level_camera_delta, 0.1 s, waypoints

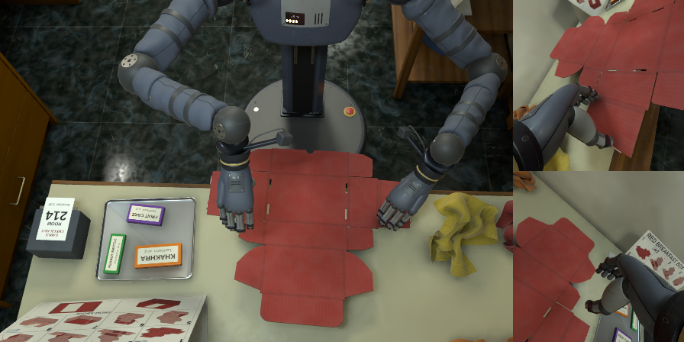R -89 1016 384, 0 100 3, -1 3 -100, 60, tips 15 9 125, 21 84 125, 4 84 125, -12 85 122, -27 87 109. L 274 1202 451, 0 100 -1, 74 1 68, 84, tips 14 3 124, 21 -96 126, 5 -96 125, -12 -97 122, -28 -96 107. Base. Camera 1218, -6 90 42, 100 7 0

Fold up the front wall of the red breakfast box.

R472485564487476498499t500500500i500499500m500501500r500499500l500500500 L462484503502513499501t501500500i500499500m499501500r500500500l500498499 B500500500
